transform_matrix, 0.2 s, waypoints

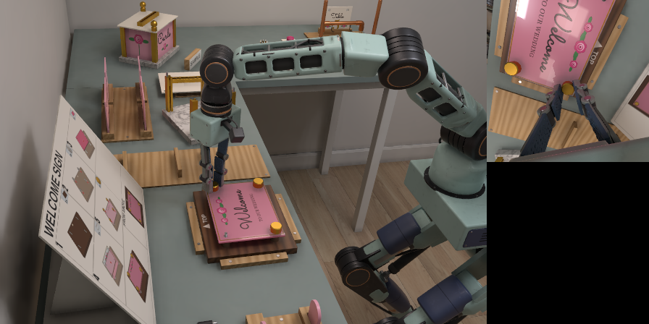R 651 -16 69, 1 -1 -100, 81 59 0, 23. Base. Camera 823 893 761, -21 -80 -57, -97 21 6
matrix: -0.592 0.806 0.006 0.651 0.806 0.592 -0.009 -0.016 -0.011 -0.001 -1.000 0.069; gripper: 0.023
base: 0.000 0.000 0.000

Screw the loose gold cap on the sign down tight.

matrix: -0.092 0.996 0.000 0.648 0.996 0.092 -0.011 -0.016 -0.011 -0.001 -1.000 0.070; gripper: 0.013
